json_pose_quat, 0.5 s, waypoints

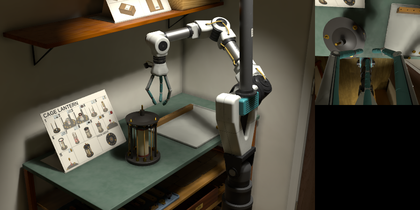R 458 -9 283, 1 -3 -100, -49 -87 2, 34, tips 0 -23 199, 20 12 199, -21 12 200. Base. Camera -777 1592 1108, 57 -73 -38, -79 -61 0
{"arm": {"position": [0.458, -0.009, 0.283], "rotation": [0.012, 0.967, -0.256, 0.009], "gripper": 0.034, "thumb": [0.000, -0.023, 0.199], "index": [0.020, 0.012, 0.199], "middle": [-0.021, 0.012, 0.200]}, "base": [0.000, 0.000, 0.000]}

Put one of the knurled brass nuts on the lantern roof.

{"arm": {"position": [0.384, -0.191, 0.180], "rotation": [0.001, 0.957, -0.290, 0.024], "index": [0.021, 0.012, 0.199]}}
